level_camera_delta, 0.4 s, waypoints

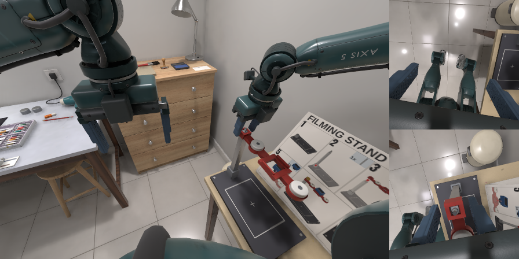R 153 298 356, -7 98 17, 92 0 39, 46. L -115 210 217, 0 100 0, 98 0 22, 110. Base. Camera 1336, 0 64 77, 100 0 0

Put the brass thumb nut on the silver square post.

R519462507500493499500 L500500500 B500500500
